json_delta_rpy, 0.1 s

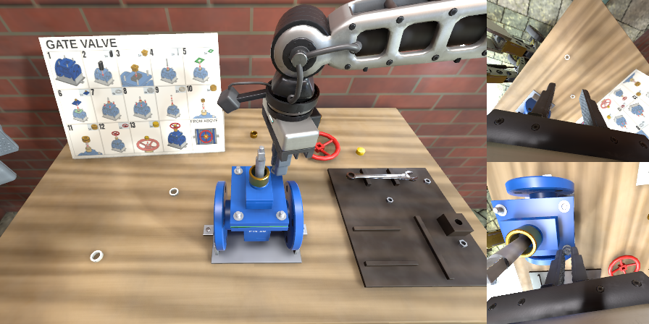R 390 -64 160, 0 0 -100, 98 19 0, 12. L 301 284 274, 0 0 -100, 87 50 0, 43. Base. Head 0 49. Camera 118 0 476, 66 0 -75, 0 -100 0

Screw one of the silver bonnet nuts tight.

{"right": {"position": {"x": 0.0, "y": -0.4, "z": 0.0}, "rotation": {"roll": 0.0, "pitch": 0.0, "yaw": -2.3}, "grip": 0.06}}
